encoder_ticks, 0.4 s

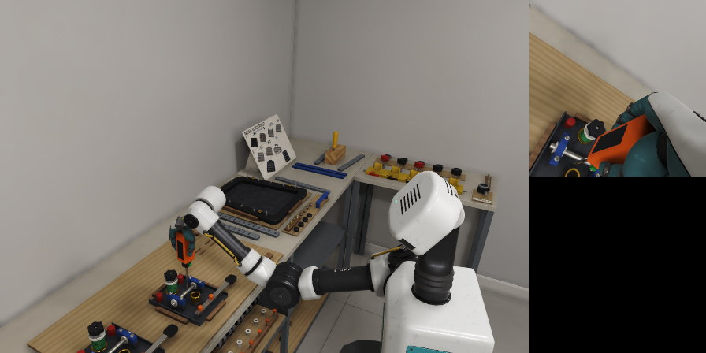R joints 65 3 69 -8 -94 13, 683 -286 1034, 0 0 -100, 95 -31 0, 36, tips 16 21 124, 19 72 125, 4 71 125, -12 70 122, -27 69 109. Torso joints 300. Base. Camera 153 659 1773, 25 -87 -42, -96 -29 2
2784,2079,2833,1953,983,2192,36,16,21,124,19,72,125,4,71,125,-12,70,122,-27,69,109,300,0,0,2048

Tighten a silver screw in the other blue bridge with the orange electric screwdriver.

2807,2007,2755,1804,998,2352,20,14,58,111,20,51,119,4,62,123,-11,61,120,-27,69,109,300,0,0,2048
